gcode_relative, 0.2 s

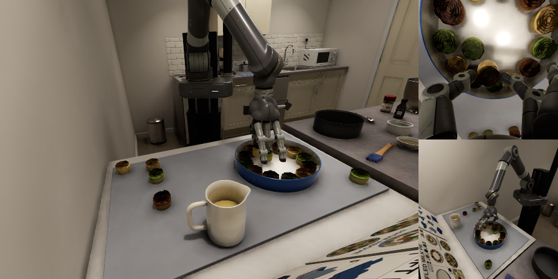R 533 273 100, 3 1 -100, 98 21 3, 46, tips 0 -36 175, 30 113 166, 0 33 178, -30 113 166. Base. Camera 1183 153 435, -90 -9 -43, -8 100 -4

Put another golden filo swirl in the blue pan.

G91 G1 X-0.3 Y0.2 Z-21.0 A0.0 B0.0 C0.0 S31.2
